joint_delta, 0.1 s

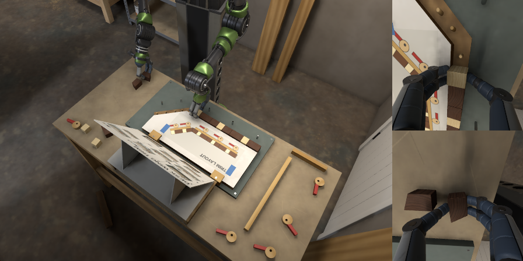R joints -33 -42 110 -35 -38 -124, 215 -181 32, 0 0 -100, -100 0 0, 28, tips 0 -22 144, 12 23 146, -12 23 146. L joints -5 -15 100 -2 -112 -7, 338 194 55, 22 -6 -97, -96 19 -22, 29, tips 0 23 145, 12 -23 145, -12 -22 146. Torso joints 823. Base. Camera 1016 521 1094, -47 -24 -85, -44 90 -1

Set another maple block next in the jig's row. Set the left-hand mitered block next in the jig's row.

R499488537517478479485t500526488i500477491m500477491 L502501495500502498486t500498500i500503500m500503499 B500500500
